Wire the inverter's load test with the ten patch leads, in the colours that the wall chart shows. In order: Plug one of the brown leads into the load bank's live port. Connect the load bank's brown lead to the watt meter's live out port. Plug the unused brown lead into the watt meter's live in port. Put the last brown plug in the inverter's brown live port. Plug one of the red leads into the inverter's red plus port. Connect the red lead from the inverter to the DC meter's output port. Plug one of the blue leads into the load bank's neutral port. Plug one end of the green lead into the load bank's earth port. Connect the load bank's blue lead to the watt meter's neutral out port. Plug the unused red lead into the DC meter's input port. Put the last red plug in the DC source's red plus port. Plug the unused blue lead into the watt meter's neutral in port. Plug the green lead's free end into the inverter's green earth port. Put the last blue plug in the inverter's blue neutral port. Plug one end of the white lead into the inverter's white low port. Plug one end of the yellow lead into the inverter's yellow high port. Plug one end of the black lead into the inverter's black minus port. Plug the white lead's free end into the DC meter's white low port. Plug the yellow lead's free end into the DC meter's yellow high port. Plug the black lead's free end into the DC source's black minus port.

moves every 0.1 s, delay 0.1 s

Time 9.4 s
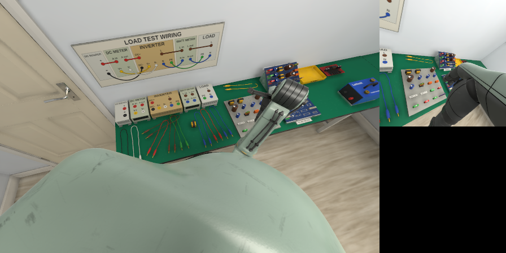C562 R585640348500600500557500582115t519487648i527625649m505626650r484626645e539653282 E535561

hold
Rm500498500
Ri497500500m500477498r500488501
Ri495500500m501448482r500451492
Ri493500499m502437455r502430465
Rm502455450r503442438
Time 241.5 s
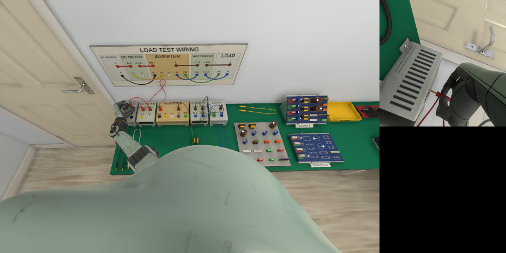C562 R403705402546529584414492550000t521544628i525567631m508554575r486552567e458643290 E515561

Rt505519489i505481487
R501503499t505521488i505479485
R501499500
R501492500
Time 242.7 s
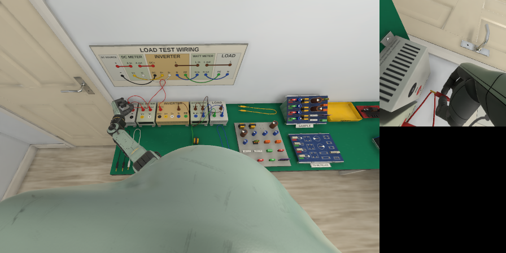C562 R403698402547529584414493550000t523544628i525567631m508554575r486552566e462647285 E515561

R504507494496498497500
R506513490493497494500
R505512493495498496500t502511495i502489493m500500501r500500501
R501508498
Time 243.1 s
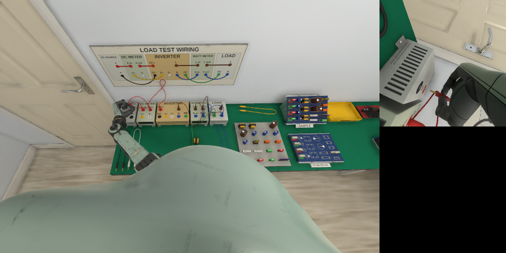C562 R404702399546532583412500548000t523544628i525567631m508554575r486552566e465650283 E515561

R500507500t502509495
R500505501
R500504500
R501503500t502510496i502490494
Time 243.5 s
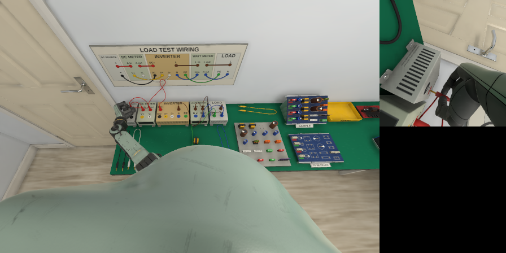C562 R405705399546532583412501548000t523544628i525567631m508554576r486552567e464649284 E515561

R501503500
R500504500t502511495i502489493
Rt502513493i503486491
Rt503515492i504484490
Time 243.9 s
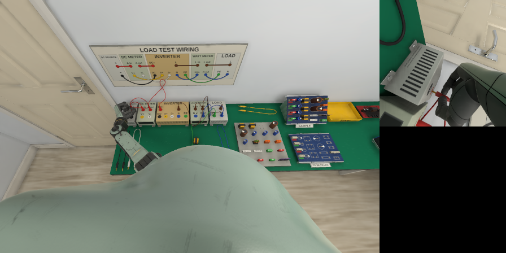C562 R404706399546532583412501548000t522544628i525567631m508554576r486552567e463648285 E515561

R501501499t503517490i504483488
Rt503520489i504481487
Rt504521488i505479485
Rt504523486i505477483
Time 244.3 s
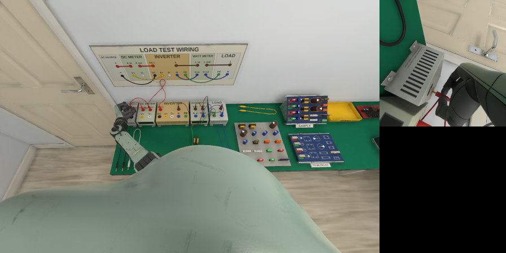C562 R405706399546532583412501548000t522544628i525567631m508554576r486552567e463648285 E515561

R501502500t504524485i505476482
R501503501i506476481
R501505500
R501505499
